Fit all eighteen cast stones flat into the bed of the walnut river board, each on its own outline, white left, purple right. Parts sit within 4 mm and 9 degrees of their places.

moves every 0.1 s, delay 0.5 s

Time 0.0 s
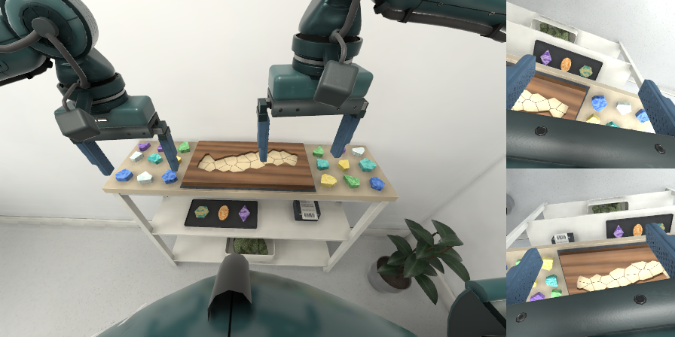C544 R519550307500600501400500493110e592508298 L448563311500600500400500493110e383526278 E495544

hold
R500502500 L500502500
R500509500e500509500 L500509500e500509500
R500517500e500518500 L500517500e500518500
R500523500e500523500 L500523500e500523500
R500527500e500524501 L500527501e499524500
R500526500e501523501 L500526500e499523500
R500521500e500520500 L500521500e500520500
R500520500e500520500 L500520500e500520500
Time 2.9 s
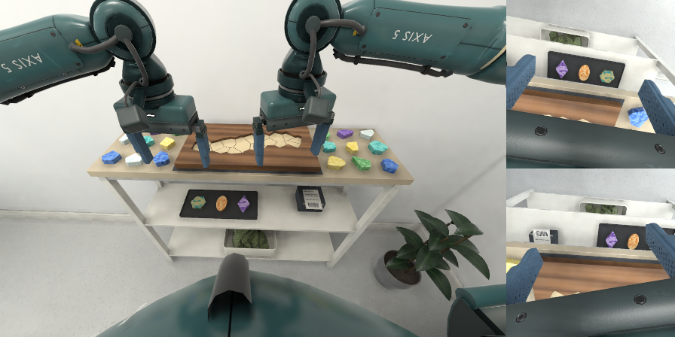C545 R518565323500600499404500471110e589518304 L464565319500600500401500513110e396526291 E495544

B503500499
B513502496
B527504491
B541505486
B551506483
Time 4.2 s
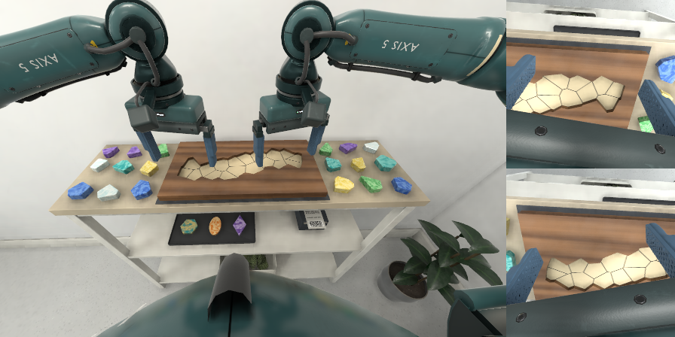C545 R518566324500600500405500470110e589519305 L465566320500600500401500515110e397526291 E495544

hold
hold
hold
hold
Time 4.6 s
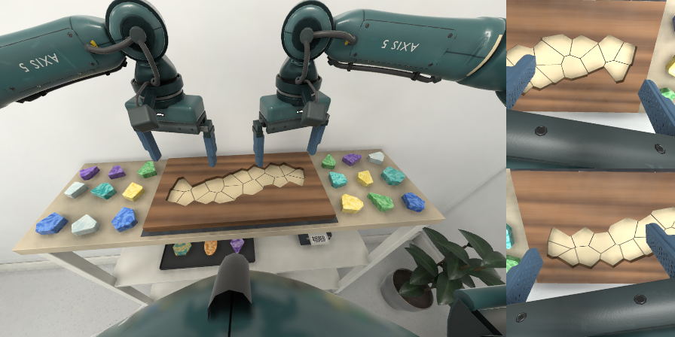C545 R518566324500600499405500470110e589519304 L465566320500600500401500515110e397526291 E495544

hold
hold
E502503
E511513
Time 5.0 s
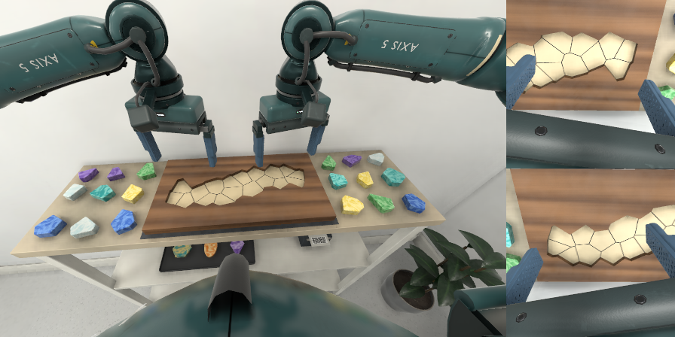C544 R518566324500600500405500470110e589519305 L465566320500600500401500515110e397526291 E495544

E520524
E521525
hold
hold
hold
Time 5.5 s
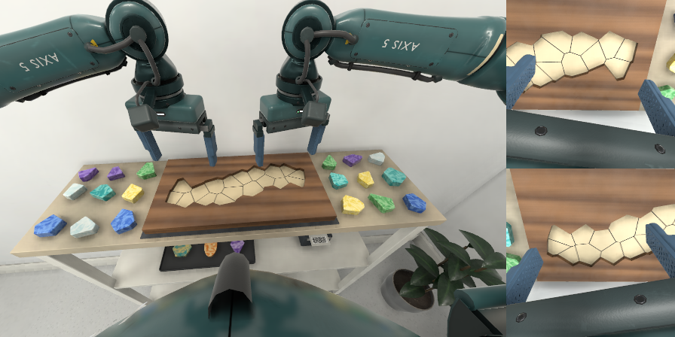C545 R519565324500600500404500471110e590518304 L466565321500600500401500516110e398526293 E496545

hold
hold
hold
hold
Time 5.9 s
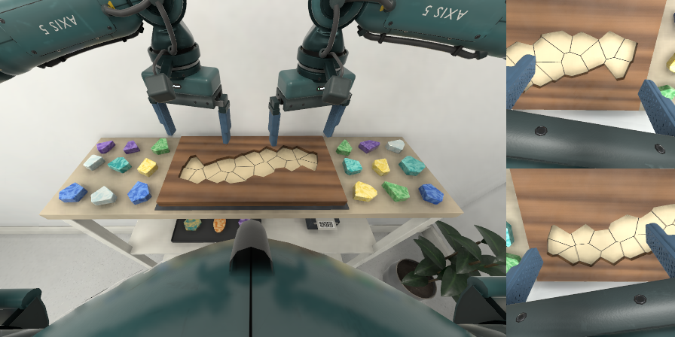C550 R526564323500600500402500478110e595517298 L473564324500600500403500523110e402524301 E500550

R503502502500501500460 L497502499500498500460
R507504505500504500460 L491504498500495500460
R516510511500509500460 L478510497500489500460
R525516517500514500460 L465516495500483500460
R533521523500518500460 L455522492500478500468
R539524527500521500467 L447525491500474500500
R541526528501522500500 L445526490499472500500
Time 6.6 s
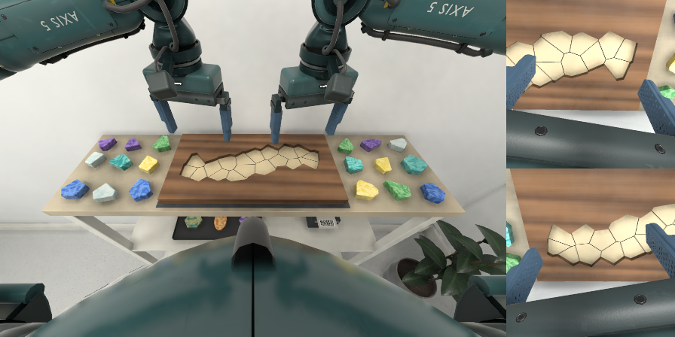C550 R527564324500600500402500480104e596517298 L472564323500600500402500521101e401525300 E500550

R541525528501522500500 L445525490500472500500
R541525528501522499500 L445525490500472500500
R541525528501522499500e509510494 L445526490500472500500
R540525527500522500500e506508496 L446526491500473500500
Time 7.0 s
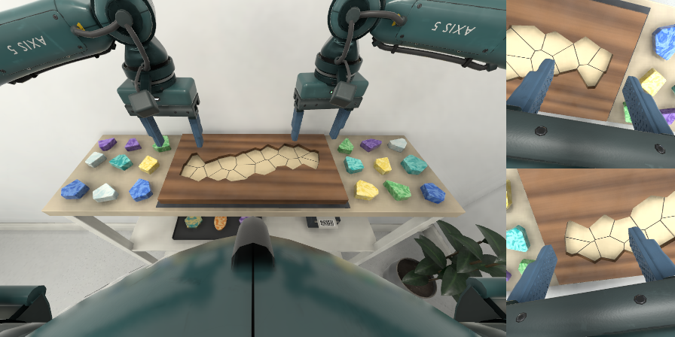C550 R538571332500600500400500502068e604523294 L456572321500600501400500494065e386530288 E500550

R540525527500522500500 L446525490500473500500
R536522525501519500500 L452522491499476500500
R530518521501516500500 L459519493499480500500
R520513514501511500500 L472513496500486501500
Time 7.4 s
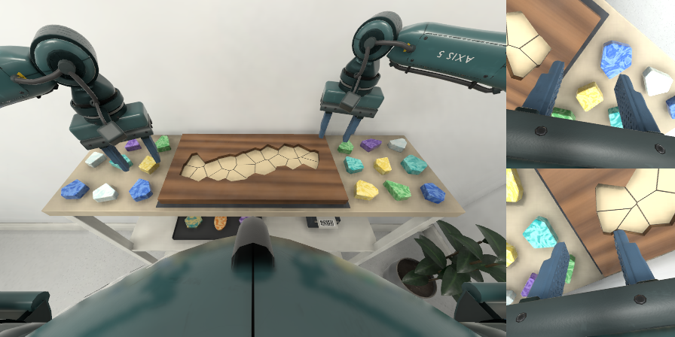C550 R556582344500600500406500535049e609528291 L432583317500600500412500453055e371536268 E500550

R509507507501506499500 L486506498500493501500
R503502503 L495502499
R501500501500500500500 L499501500500499500500
L500500500
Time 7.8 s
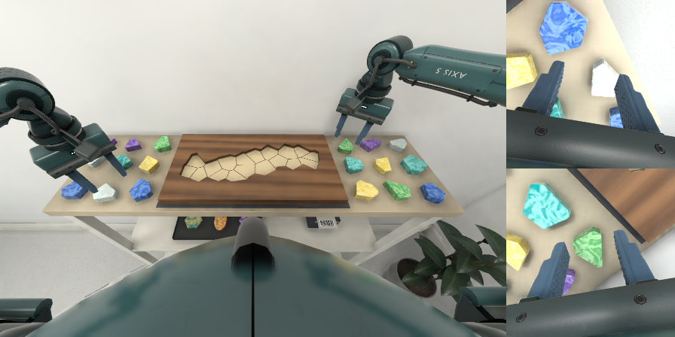C550 R573593355499600500421499561049e610533290 L411593314501600500435500424055e366539251 E500550

hold
hold
hold
L501504501
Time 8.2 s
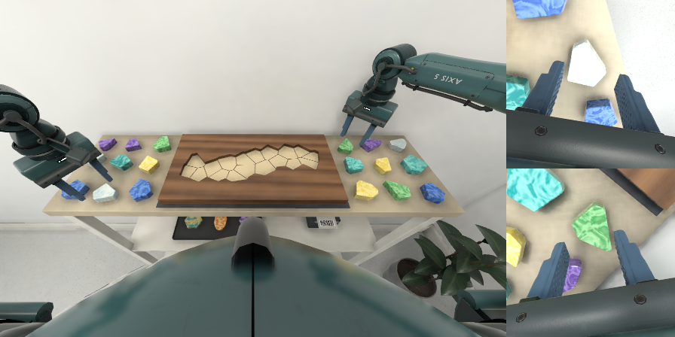C550 R577595357500600501426499568049e610533290 L405596313500600500443500418055e365539249 E500550

L501508501501501500500
L500511501
L500512500
L500512500500500501500
L500510501
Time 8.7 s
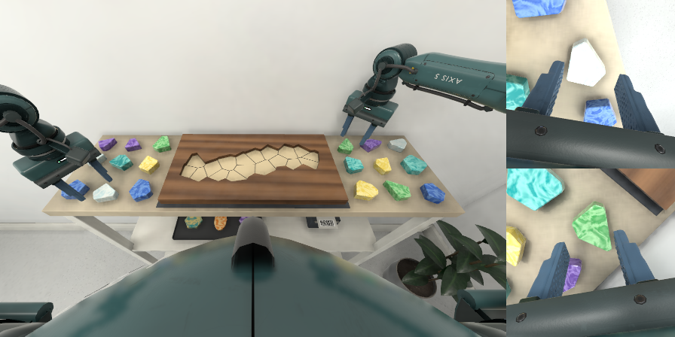C550 R577595357500600501426499567049e610533291 L405596313500600500444500417055e365539249 E500550

L500507500
L500504500
L500502500
hold
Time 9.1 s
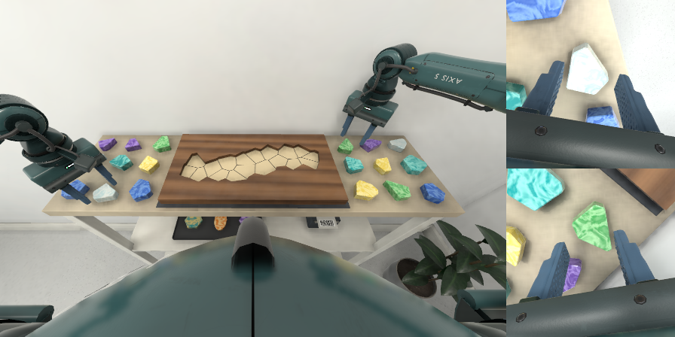C550 R577595357500600501426499567049e610533290 L405601313500600500443500418055e365540249 E500550

hold
L500500500500500500484
hold
hold
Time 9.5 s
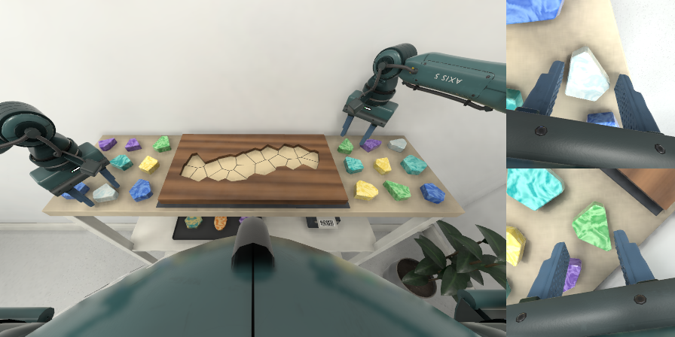C550 R577595357500600501426499567049e610533290 L405603314500600501443500418055e365540250 E500550

hold
L500499500
L500494500500500500492
L501487500
L504482501500497500500
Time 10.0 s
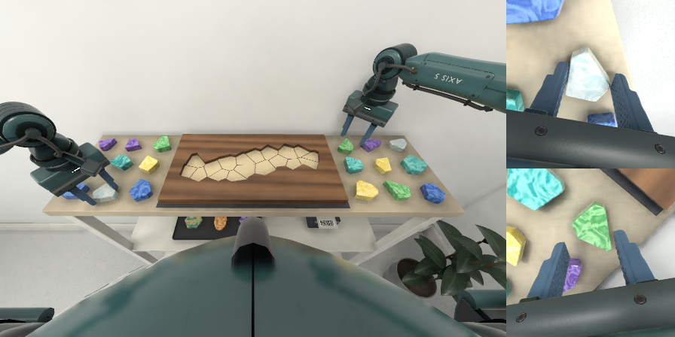C550 R577595357500600501426499567049e610533290 L405604314500600501443500418045e365540249 E500550

L509480503500492500500
L523480506500481499500
Re500500499 L537483510500469499500e507495530
L548488513500460500500
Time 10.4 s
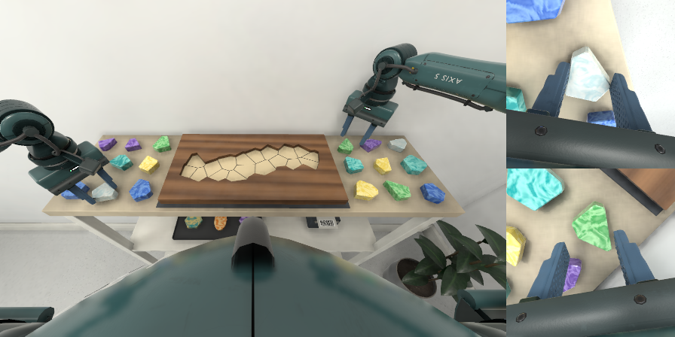C550 R577595357500600501426499567049e610533290 L405601314500600501443500418044e365540249 E500550

L553492515500455500500
L556496515500452499500
L557499516501450499500
L557501515501450499500e532498547
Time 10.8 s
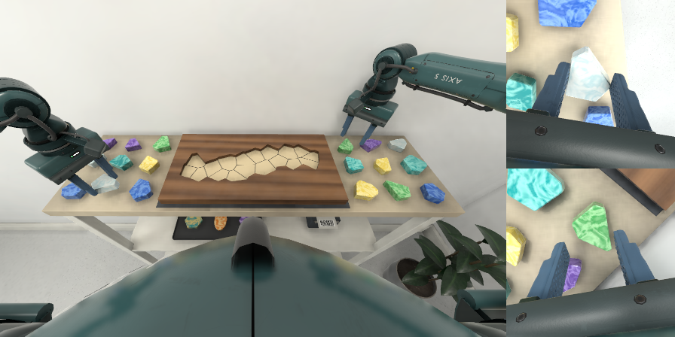C550 R577595357500600501426499567049e610533291 L414593316500600500467501406044e367539257 E500550

L556501515500451499500e534496544
L551502514500455499500
L544503512501461500500
L530504508501474500500
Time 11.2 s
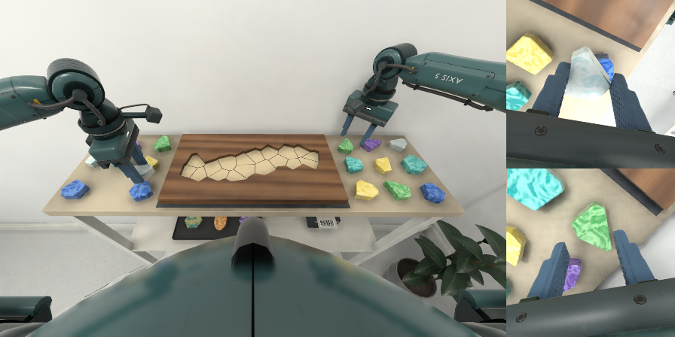C550 R577595357500600501426499567049e610533290 L438590322500600500536500407044e377538278 E500550

L516504504500486499500
L506503502500494499500
hold
hold
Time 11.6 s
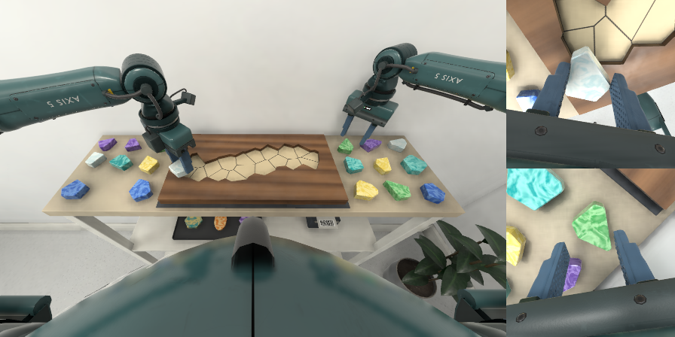C550 R577595357500600501426499567049e610533290 L460592327500600500585500448044e392537295 E500550

hold
hold
R499504500 L499502500
R499508500500501500500 L499506500
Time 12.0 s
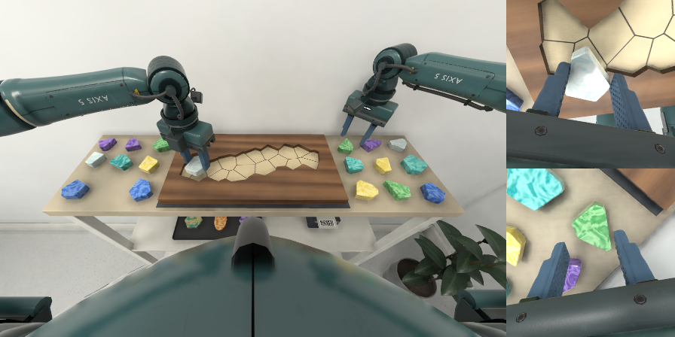C550 R577595357500600501426499567049e610533291 L465593329500600500591500459044e395538298 E500550

R499512500 L500510500
R499513500 L500511500
R499511500 L500511500
R499509500 L500510499
R500507500 L500507499
R500505500 L500504500
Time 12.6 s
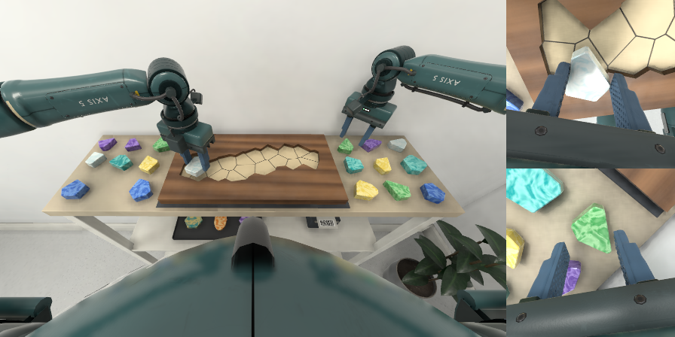C550 R576597357500600501427499568049e610535291 L464594329500600500591500459044e395539297 E500550

L500502500
hold
hold
R500499500500500500484 L500501500500500501510
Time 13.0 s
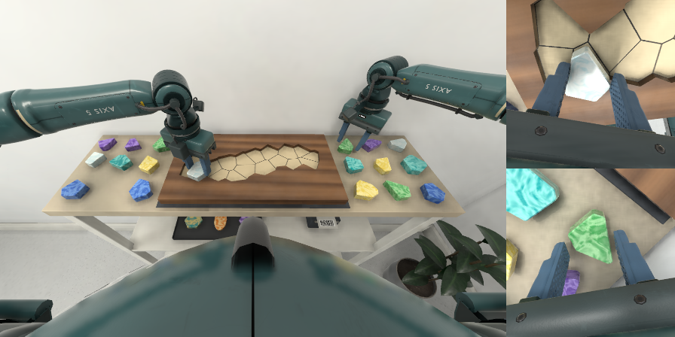C550 R576602357500600501427499568049e609536291 L464599328500600500591500459044e395541297 E500550

L500501500500500501504
L500500500
hold
hold
hold
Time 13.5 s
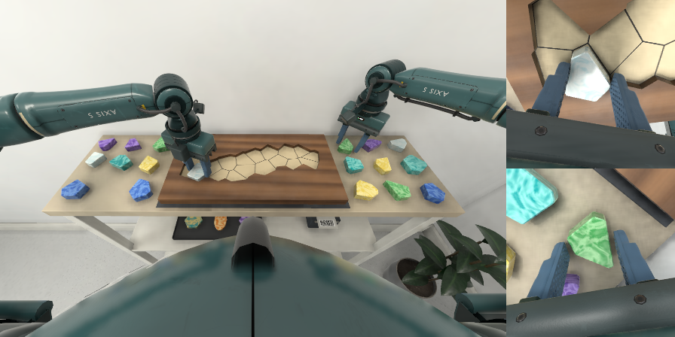C550 R576603357500600501427499568049e609537291 L464600328500600500591500459044e395541298 E500550

R500497500 L500497500
R500491500500500500490 L500492500
R498485500500501500500 L498488500500498500500
R494481498500503500500 L494487501500496499500
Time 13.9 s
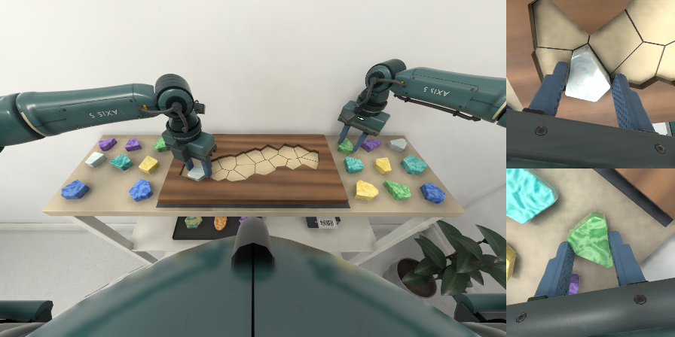C550 R576603357500600501427499568038e609537291 L464600328500600500591501459048e395541298 E500550

R484480494500508500500 L485490503500491499500
R469481488500515500500 L471493505500484500500
R455485483499522500500e490488507 L457496508500476500505
R446490480499527500500 L448498510500470500500e473497474
R441495478500529500500 L444500510500468500500e475497472
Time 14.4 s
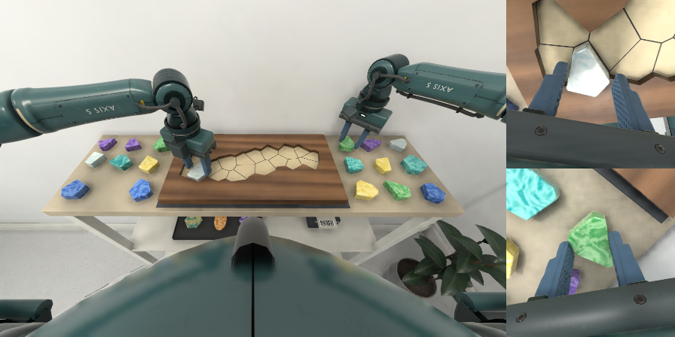C550 R575598357500600501428499569038e609534291 L464596328500600500592500461048e394539297 E500550

R440498477500530501500 L443500510500467500500e477498472
R441500477500531501500 L443501510500467500500e481500474
R440499478500531501500 L444500510500468500500
R439500477500531501500 L443500510500467500500
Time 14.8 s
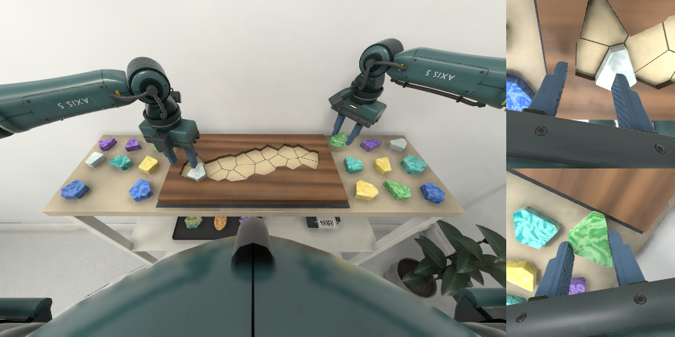C550 R561591352500600501447500585038e605529294 L450593331500600500599500488053e385538288 E500550

R440500477499530501500 L443500510500467501500
R441500478499530501500 L443500510500467501500
R441501478500530500500 L443501510500468500500
R444502479500529500500 L447502509500470500500
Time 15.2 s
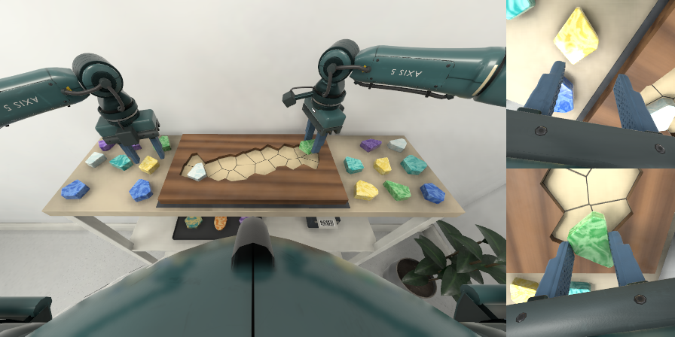C550 R535590342500600501490499599038e594527301 L425593336500600500593500537053e376538277 E500550

R450503481500526501500 L453503508500473501500
R463504486500519501500 L464503507500479501500
R479504492500511500500 L480504504500488501500
R491502497500505500500 L492503502501495501500
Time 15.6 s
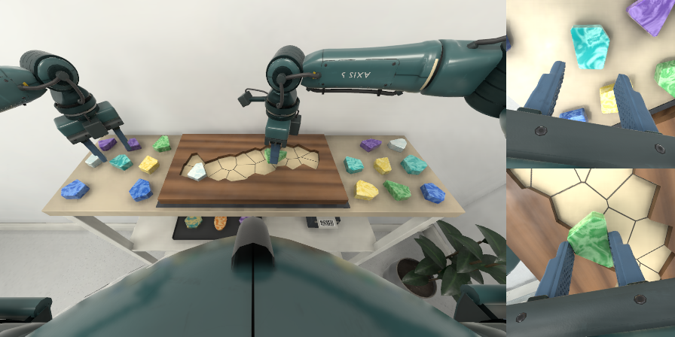C550 R509590333500600500534500594038e575526309 L400593341500600500564500577053e372539270 E500550

R497501499
L499500500500500500500
hold
hold
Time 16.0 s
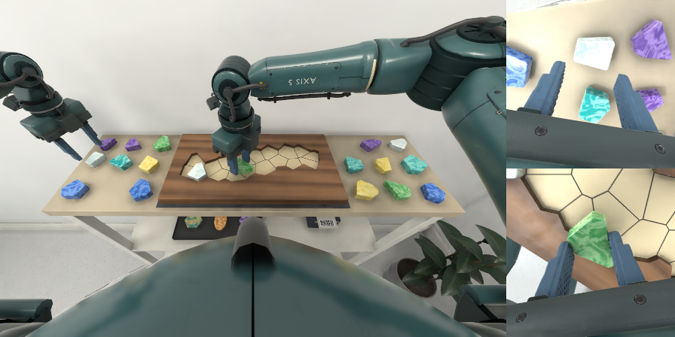C550 R490592326500600500562500578038e561526311 L383595345501600499533500595053e372539270 E500550

R500503501500501500500 L500504501500501500500
R499507503 L500508501
R499510502500501500500 L500512502500502500500
R500512501 L500513502
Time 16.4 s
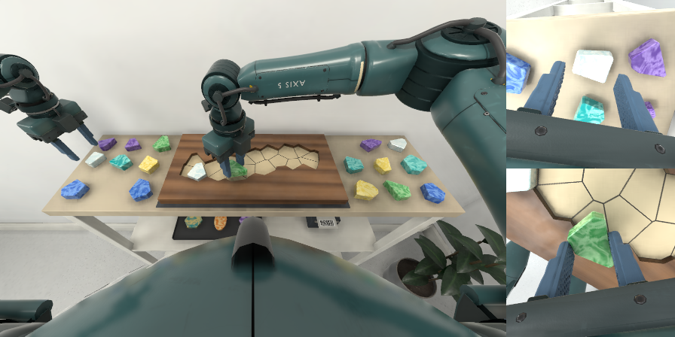C550 R488592326500600500565500576038e560526311 L381595345500600500530500595053e372539270 E500550

R500511499 L500513501
R500509499 L500511500e500499501
R500507499 L500507500
R500505499 L500503500
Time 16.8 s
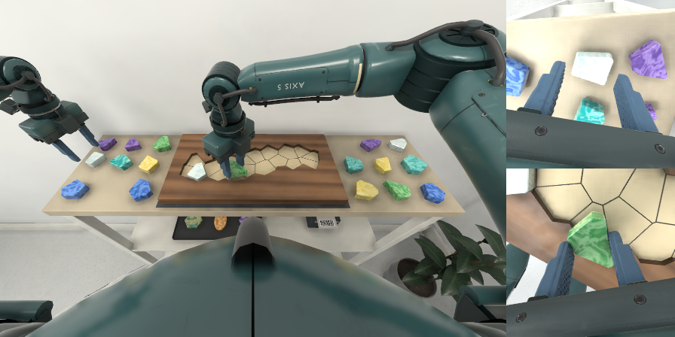C550 R488594327500600500565500576038e560528311 L381598345500600500531500595053e372540270 E500550

hold
L500501500
hold
hold
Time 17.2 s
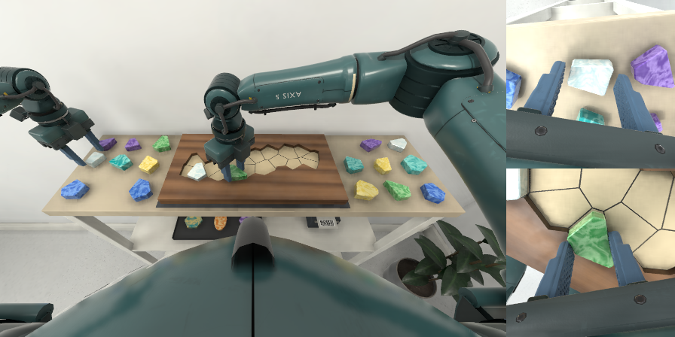C550 R488598326500600500566500575038e560530312 L381603346500600500532500595053e373540271 E500550

R500502500500500500510 L500500500500500500484
R500502500500500500504
R500501500
hold
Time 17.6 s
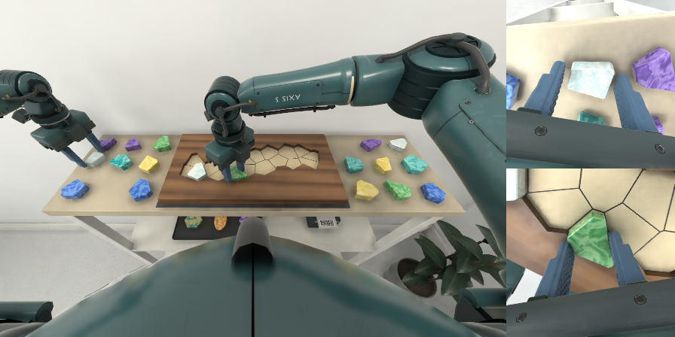C550 R488599326500600501566499576038e559530312 L381603346500600500532500595053e373541271 E500550

hold
hold
L500500500500500500490
hold
R500499500 L500499500
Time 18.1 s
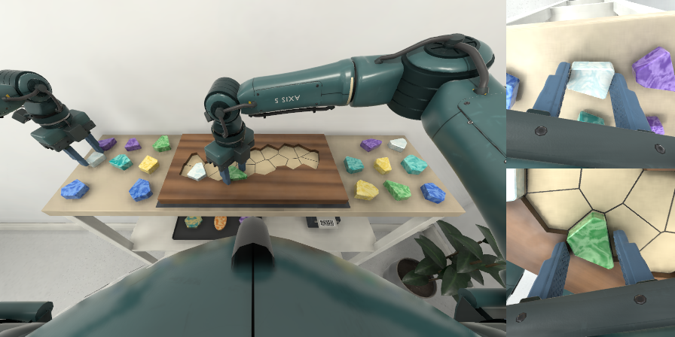C550 R488599326500600501566499576048e559530312 L381603346500600500532500595043e373541271 E500550

R500494500 L500494500
R501489500 L501487500
R504487501500503500500 L503482499
R510488503500507500500e510490498 L506479499
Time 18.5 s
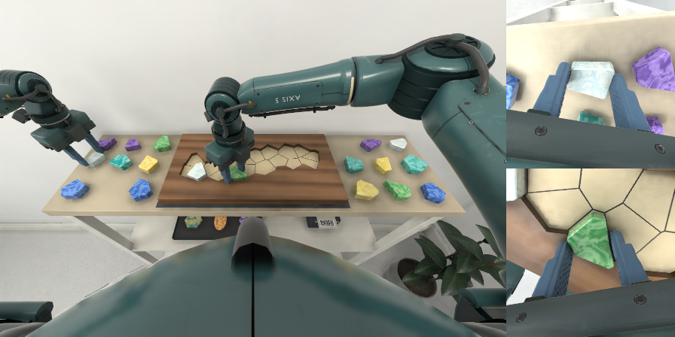C550 R488599326500600501566499576042e559530312 L381603346500600500532500595043e373541271 E500550

R525491507500516500500e523488496 L513480498
R539494510500525500520e536491494 L522483496
R552497514500534500500 L529488495
R559500516500539500500 L533492494
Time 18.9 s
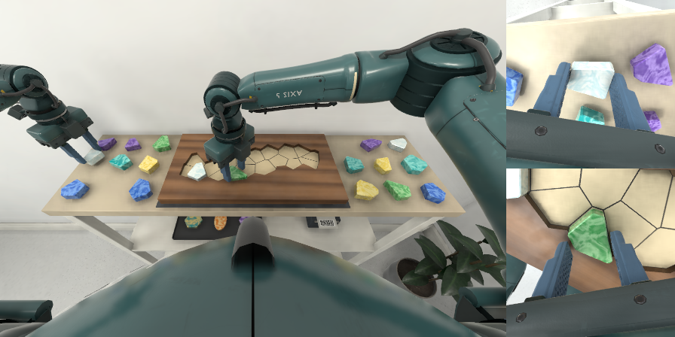C550 R489596326500600501567499574042e560528311 L382599346500600500532500595043e372539271 E500550

R563500517500541500500 L535496494500499500500
R562500517500541500500 L535499494
R562500516500541500500 L534500494
R562500516500541500500 L534500494
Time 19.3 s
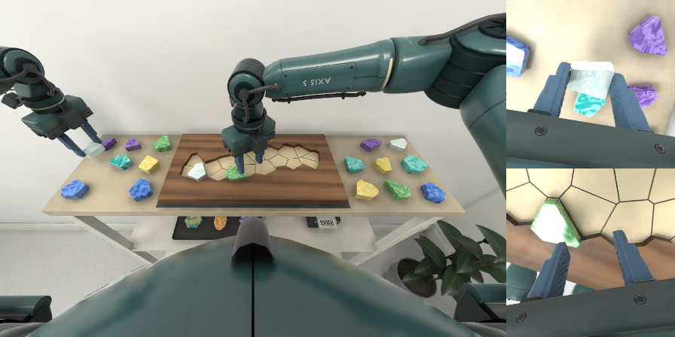C550 R504593330500600501588500547056e574524309 L390592344500600500532500595043e372538270 E500550

R562500517500540500500 L534500494500499499500
R562500517500541500500e530500477 L535500494
R562500517500541499500e525498478 L535500494
R563500517500541499500 L535500493
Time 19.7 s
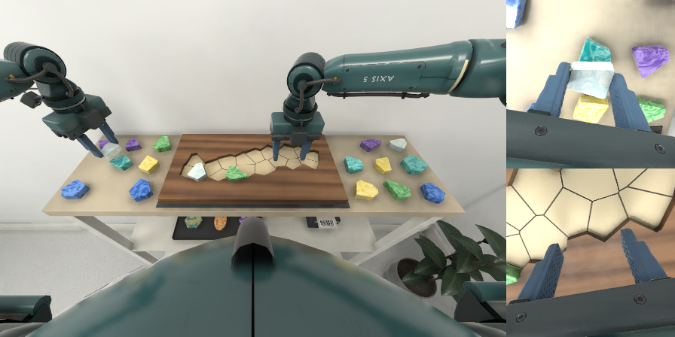C550 R531593337500600501599500486062e595524300 L405591341499600500532500595043e373538272 E500550

R563500517500541500500 L534500493499499500500
R563500516500541500500 L534500494e510496514
R562500516500541500500 L535501494
R563500517500541500500 L535500494
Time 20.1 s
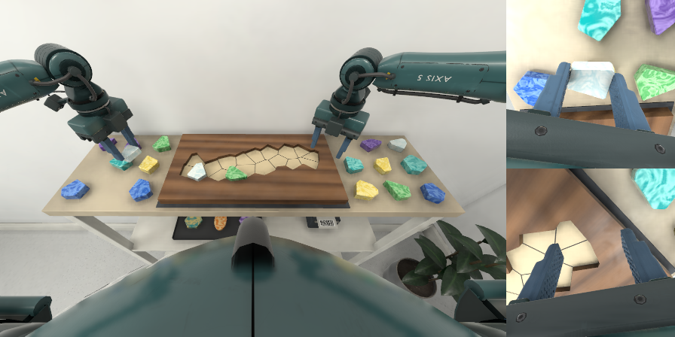C550 R558593344500600501573501432062e609525290 L420590338500600500531500595043e376538276 E500550

R563501517500541500500 L535501494
R562501517500540499500 L534501494500499500500
R555502515500536499500 L531503494
R545503512500530499500 L525504496
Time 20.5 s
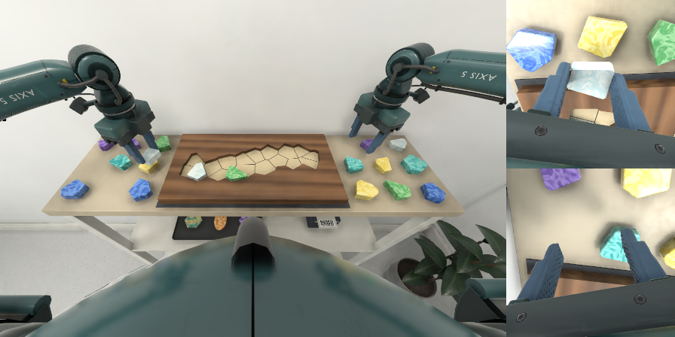C550 R585593351500600501520501402062e616527283 L435590335500600499530501595043e380537283 E500550

R529504508501520500500 L516504497500500499500
R516503505501510500500 L509503498
R505502502500503499500
R500501501500501499500 L501501500
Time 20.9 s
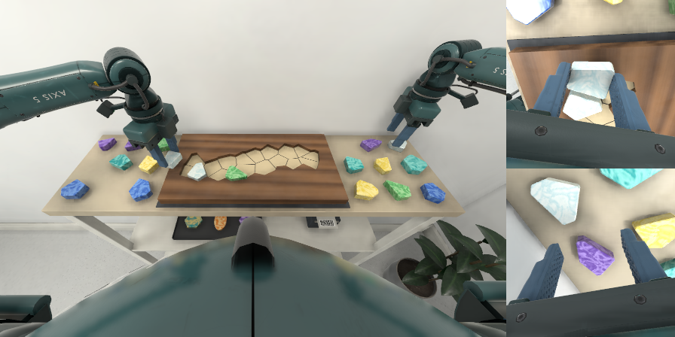C550 R611593357500600500462500408062e616529283 L449591332499600499529501596043e386537290 E500550

R499500501
hold
R500500500
R499504500 L500503501500499500500
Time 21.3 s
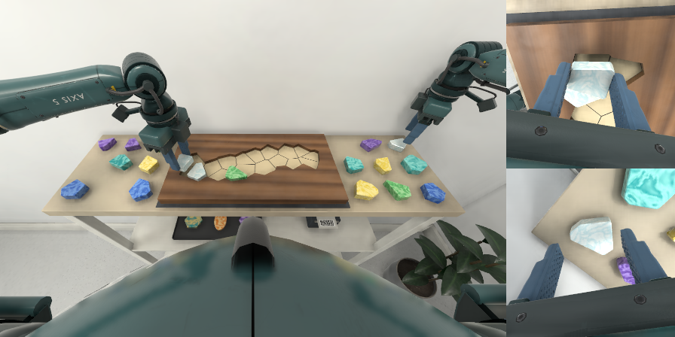C550 R620595359500600500444500417062e615531285 L454592331500600499529500596043e389538292 E500550

R499508500e499500501 L500506501
R499512500500499500500e499501501 L500509500
R499513500 L500511500
R499513499 L500511500501500500500
R500511499 L499510500
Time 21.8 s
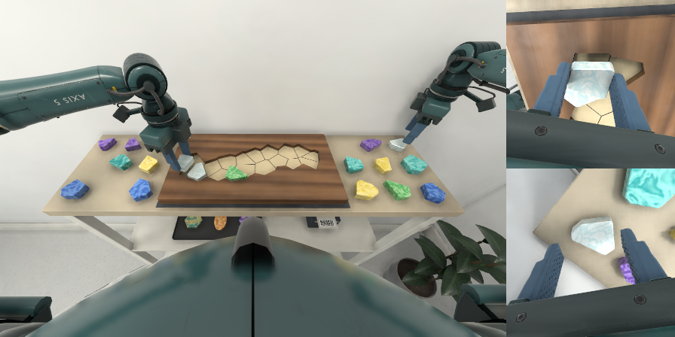C550 R620595359500600501444501417062e615531285 L454593331500600499529500596043e389538292 E500550

R501507500 L499507500
R501504500 L499504500
L500502500
hold
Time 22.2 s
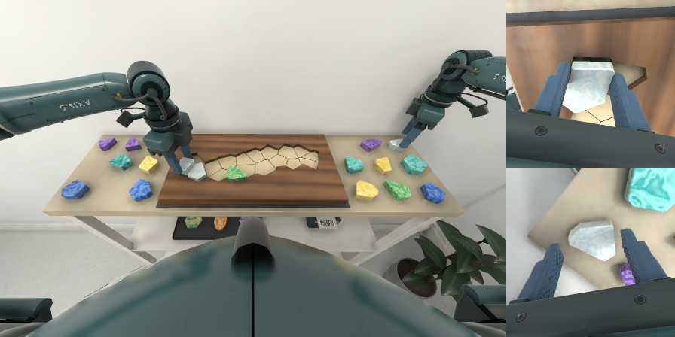C550 R620600359500600501445501417062e614532286 L454597331500600499528500596043e389540292 E500550

R500500500
hold
R500500500500500500483 L500500500500500500510
L500500500500500500504
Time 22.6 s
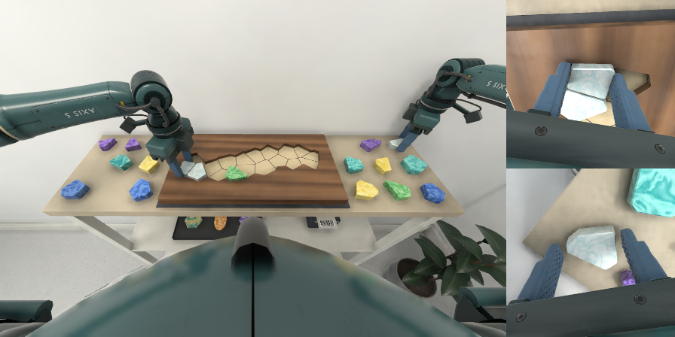C550 R620603359500600501445501417062e614533286 L454600331500600500528500596043e389541292 E500550

hold
hold
R500499500
R500494500500500500492 L500495500
R499487500 L500490500
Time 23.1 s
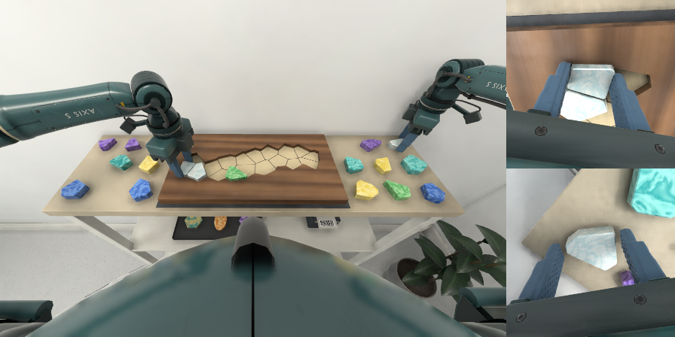C550 R620603359500600501445501417052e614533286 L454600331500600500528500596050e389541292 E500550

R496482500500497500500 L498488501
R490479499500491500500 L496489502500499500500
R477480496500479500500 L490491504500497500500
R463483494500467500500 L483494506500495500500
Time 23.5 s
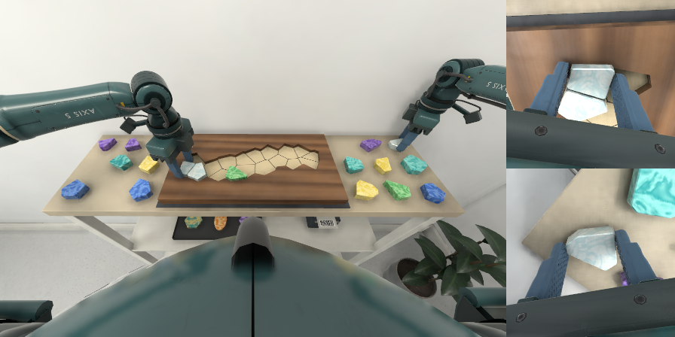C550 R620602359500600501445501417051e614533286 L454599331500600500528500596047e389541292 E500550

R451488491499456500500 L477497509500494500500
R445492490499449500500 L475499510500494500500
R442496490500447500500e495492504 L474500510500494500500
R441499489500446500500 L473500511500493500500
